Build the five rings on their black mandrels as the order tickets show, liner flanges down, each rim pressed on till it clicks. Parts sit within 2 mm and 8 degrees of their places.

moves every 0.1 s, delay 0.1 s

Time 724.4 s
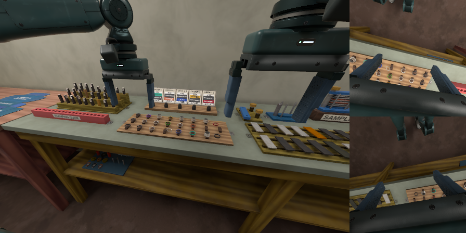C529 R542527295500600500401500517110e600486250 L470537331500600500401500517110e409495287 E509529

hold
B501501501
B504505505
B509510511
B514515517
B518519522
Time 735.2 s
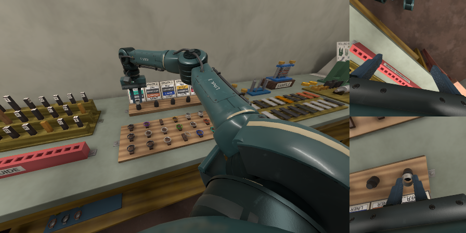C535 R453573385500600500404500471023e515520343 L395535258500600500432500427110e399492183 E452535

R500507500
R500505500
R500503500500500500515
hold
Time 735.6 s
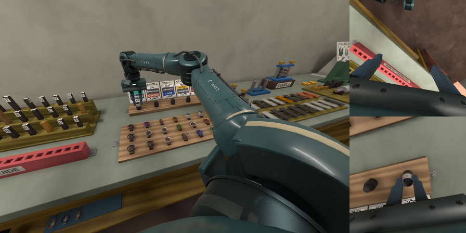C535 R454577385500600500404500471023e516522343 L395535258500600500432500427110e399492183 E452535

hold
R500500500
hold
hold
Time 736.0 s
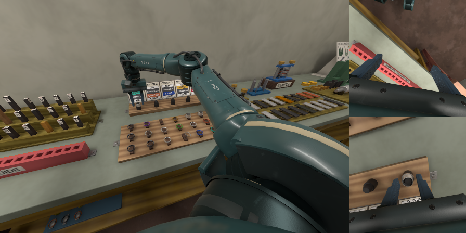C535 R454577385500600500404500471038e516522343 L395535258500600500432500427110e399492183 E452535

R500494500
R500488498
R501486487
R504488474
R507491460e527484501
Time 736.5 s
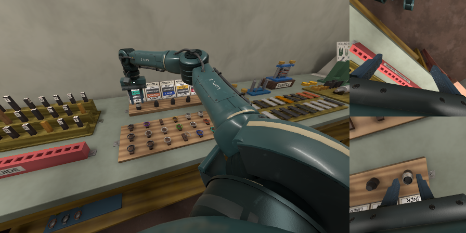C535 R454573383500600500404500471038e517520343 L395535258500600500432500427110e399492183 E452535

R508494450
R508496447
R508498446
R508500446
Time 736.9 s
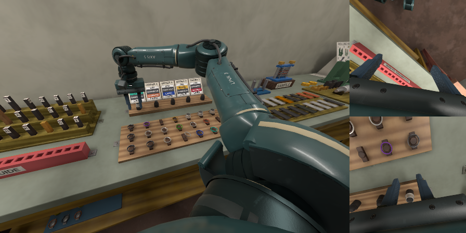C535 R456571363500600501404500471038e529514343 L395535258500600500432500427110e398493183 E452535

R507502445e512492497
R507503445e508491496
R508505446e504493497
R508508447e500494497
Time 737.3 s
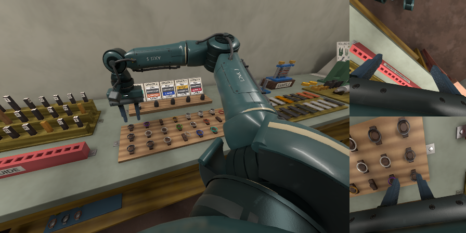C535 R460571340500600501404500471038e534510342 L395535258500600500432500427110e399492183 E452535

R507510450e496494497
R505512461
R503513476
R501509488
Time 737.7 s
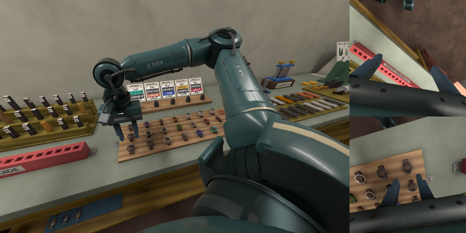C535 R463575320500600501404500471038e533508341 L395535258500600500432500427110e399492183 E452535

hold
R500500500
hold
R500501500
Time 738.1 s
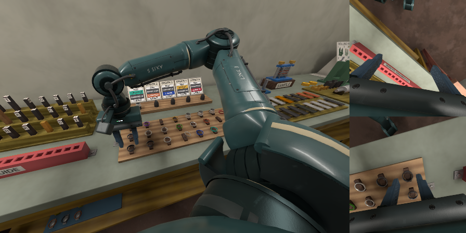C535 R463577317500600500404500471038e532508341 L395535258500600500432500427110e399492183 E452535

R500506500
R500511501
R500512501
R500510500
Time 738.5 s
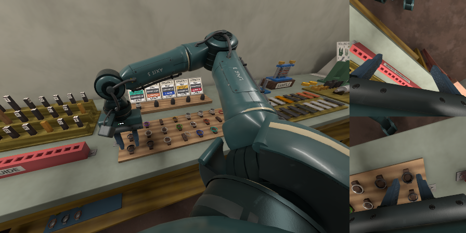C535 R463580317500600500404500471038e532509342 L395535258500600500432500427110e399492183 E452535

R500507500
R500504500
hold
hold
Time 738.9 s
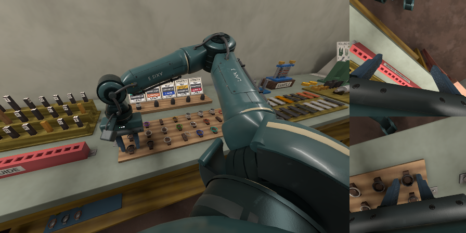C535 R463583317500600500404500471038e531511342 L395535258500600500432500427110e399492183 E452535

R500500500500500500487
hold
hold
hold
R500498501
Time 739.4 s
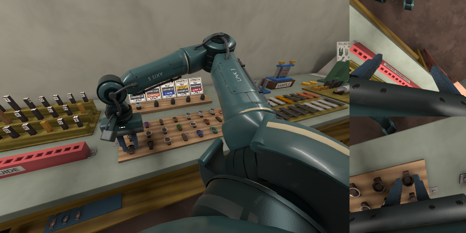C535 R463583317500600500404500471028e531511342 L395535258500600500432500427110e399492183 E452535

R499491505
R498483511
R497479524
R495479537e508499500
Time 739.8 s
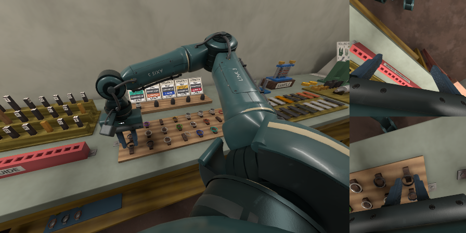C535 R463579319500600500404500471027e532510342 L395535258500600500432500427110e399492183 E452535

R494483546e505499500
R493488548
R493491548
R493494548
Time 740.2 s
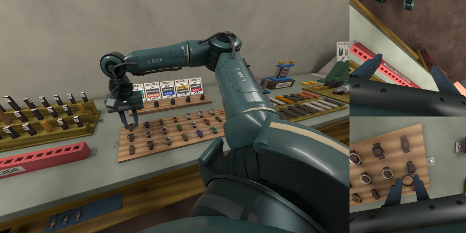C535 R460572337500600500404500471027e535511342 L395535258500600500432500427110e398492183 E452535

R492495550
R492496550
R493499550
R493501550e479505499
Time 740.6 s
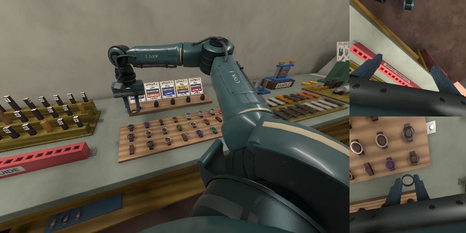C535 R457569358500600499404500471027e530513343 L395535258500600500432500427110e399492183 E452535

R492503549
R492504546
R495508536
R497510523
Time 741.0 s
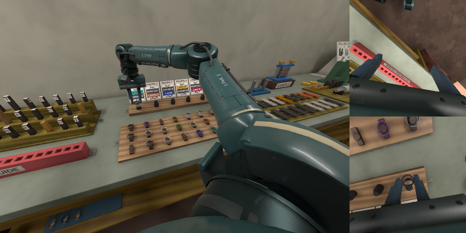C535 R455570379500600500404500471027e520517343 L395534258500600500432500427110e399492183 E452535

R498507511
hold
hold
hold
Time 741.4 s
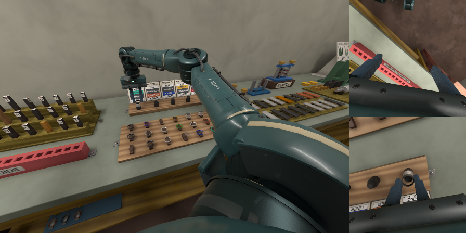C535 R454573385500600500404500471027e515520343 L395534258500600500432500427110e399492183 E452535

R499502500
R499505500
R499507499
R500508499
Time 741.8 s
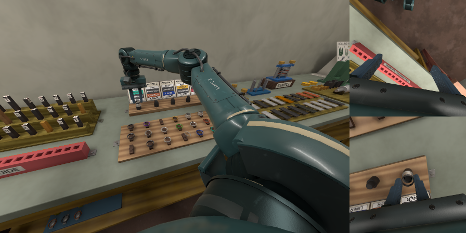C535 R453574385500600500404500471027e515520343 L395534258500600500432500427110e399492183 E452535

R500507500
R500506500
R500504500
R500503500500500500510
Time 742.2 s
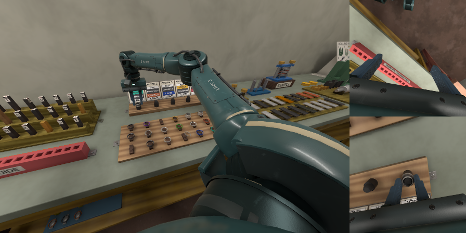C535 R453577385500600500404500471027e516521343 L395534258500600500432500427110e399492183 E452535

hold
hold
hold
hold
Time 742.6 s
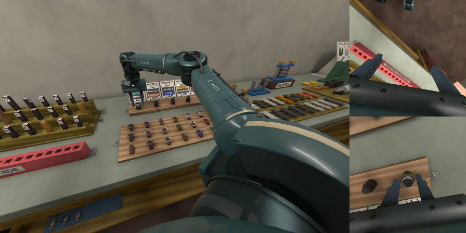C535 R453577385500600500404500471037e516522343 L395534258500600500432500427110e399492183 E452535

hold
R500492500
R502485499
R513484494
R526488488
R538492483
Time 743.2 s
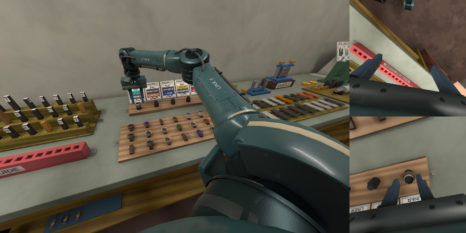C535 R455573384500600500404500471037e519519343 L395535258500600500432500427110e399492183 E452535

R544495480e555492502
R546497478
R547498477
R549499477
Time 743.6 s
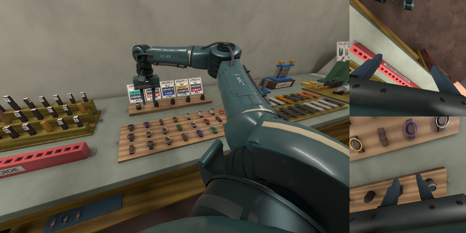C535 R473570376500600501404500471037e541516344 L395535258500600500432500427110e399492183 E452535

R548499478
R547500478
R547501478
R549501478
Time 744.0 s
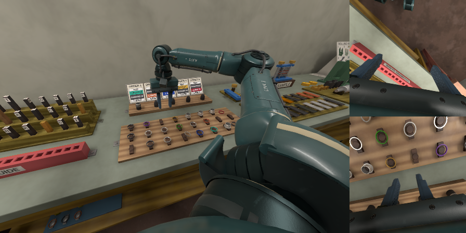C535 R493570366500600500404500471037e564523341 L395535258500600500432500427110e399492183 E452535

R548502478
R548503478
R546503479500500499500
R539503482
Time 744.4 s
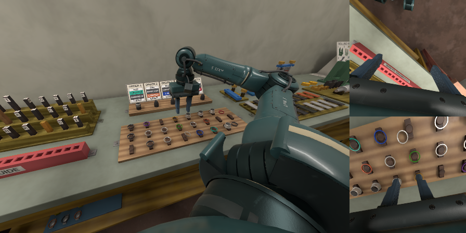C535 R513571356499600500404499471037e582537333 L395535258500600500432500427110e399492183 E452535

R530503486
R526503488
R527504488e518515480
R535507484e525509469
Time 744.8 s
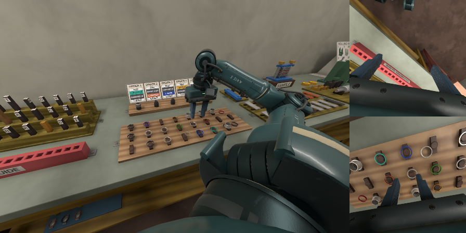C535 R526572350500600501404500471037e591549325 L395535258500600500432500427110e399492183 E452535

R539510482e530506460
R530511486e524505465
R519510491e514501476
R509506496e508500487
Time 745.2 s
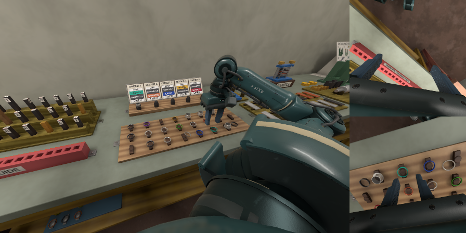C535 R541576342500600500404500471037e602552311 L395535258500600500432500427110e398492183 E452535

hold
hold
hold
R499506500
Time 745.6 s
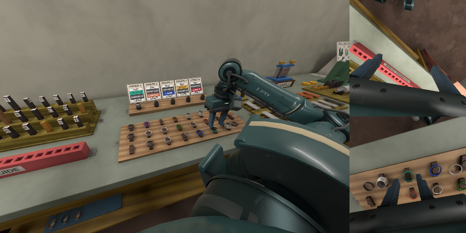C535 R544577341500600500404500471037e604552307 L395535258500600500432500427110e399492183 E452535

R499512500
R500512501e504495494
R500509501e505494494
R500506500e504493495
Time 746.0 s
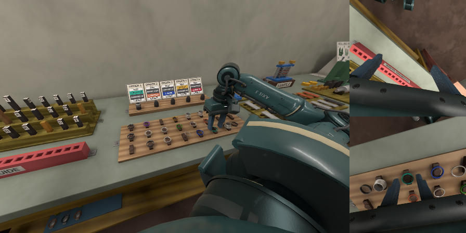C535 R544581341500600500404500471037e605551306 L395535258500600500432500427110e399492183 E452535

Re501495498
R500501500
hold
hold
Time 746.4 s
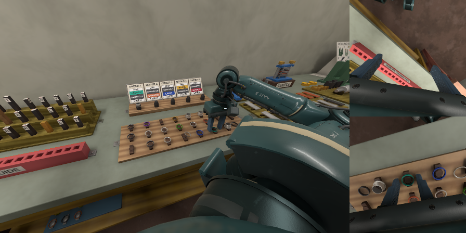C535 R544583341500600500404500471037e605550305 L395535258500600500432500427110e399492183 E452535

R500500500500500500487
hold
hold
hold
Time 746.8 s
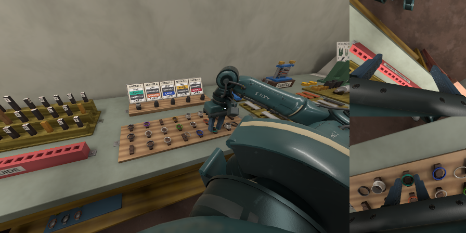C535 R544583341500600500404500471028e605550305 L395535258500600500432500427110e399492183 E452535

R499499500
R494491503e497493508
R486483506
R472481513
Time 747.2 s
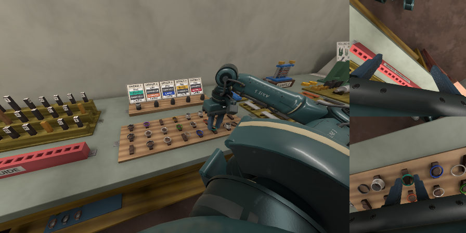C535 R542580342500600500404500471027e605549306 L395535258500600500432500427110e398493183 E452535

R460482519
R453486522
R453489522
R452491523500500501500
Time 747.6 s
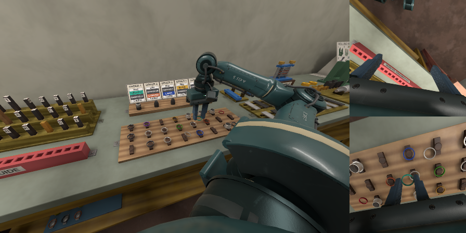C535 R525573350501600500404501471027e593543323 L395535258500600500432500427110e399492183 E452535

R452493523
R451495523
R450496523
R451497523e453489521
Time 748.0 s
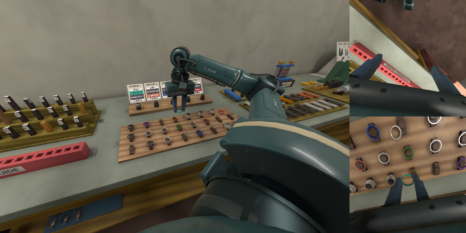C535 R504571361500600500404500471027e575538338 L395535258500600500432500427110e398492183 E452535

R452497523
R452497524
R452499524
R451501524
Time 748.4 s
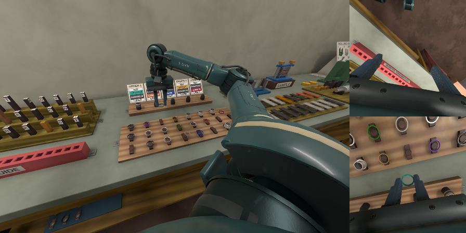C535 R483569371500600500404500471027e554534346 L395534258500600500432500427110e399492183 E452535

R451502524
R452503523
R454505523
R464508518
